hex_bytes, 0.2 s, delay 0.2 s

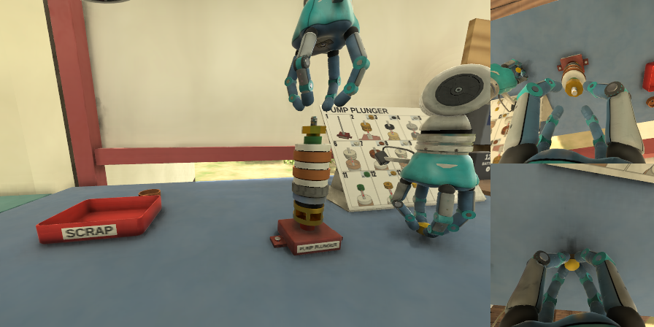R 310 154 269, 0 100 0, 88 0 -47, 14, tips 0 -14 122, 14 0 122, 0 14 122, -14 0 122. L 109 -50 265, -1 100 0, -75 -1 -67, 46, tips 0 30 123, 29 0 123, 0 -29 123, -29 0 123. Base. Head 8 10. Camera 179, 0 17 99, 100 0 0

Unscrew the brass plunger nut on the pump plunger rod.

7F57FD8087FC7FB7E4FBF8007258749348008C180D9348B46CC8008B47FB80687880080388EB978007E28097EA800806800816806816800806800800800800800
